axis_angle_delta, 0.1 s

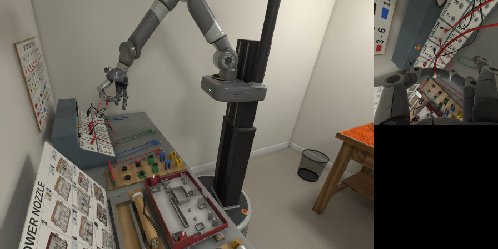R 688 1 263, 46 16 -88, -64 -63 -45, 4, tips 0 -17 158, 30 95 176, 0 11 161, -30 94 176. Base. Camera 566 1036 609, -26 -87 -43, -96 26 6

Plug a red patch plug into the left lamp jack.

position: 1.2 2.4 -1.6; rotation: -0.43 -0.63 -0.65 9.3; gripper: 0.0; thumb: 0.0 1.3 -0.9; index: 0.0 -0.1 0.0; middle: 0.0 -2.2 -1.5; ring: 0.0 0.0 0.0
base: 0.0 0.0 0.0
